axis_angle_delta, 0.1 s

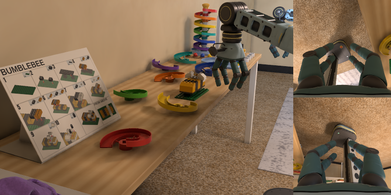R 243 -499 140, -15 34 -93, -90 -43 -1, 27, tips 19 -22 131, 19 22 131, -19 22 131, -19 -22 131. L 307 389 191, -1 -1 -100, 87 -50 0, 37, tips 18 27 131, 19 -27 131, -19 -26 131, -19 26 131. Base. Camera 54 1506 492, 42 -86 -30, -90 -44 0

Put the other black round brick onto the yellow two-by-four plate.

right position: -2.2 -2.7 -0.4; rotation: -0.11 0.18 -0.98 2.8; gripper: 2.8; thumb: 0.0 0.0 0.0; index: 0.0 0.0 0.0; middle: 0.0 -0.1 0.0; ring: 0.0 0.0 0.0
left position: 0.0 0.0 0.0; gripper: 3.7; thumb: 0.0 0.0 0.0; index: 0.0 0.1 0.0; middle: 0.0 0.0 0.0; ring: 0.0 0.0 0.0
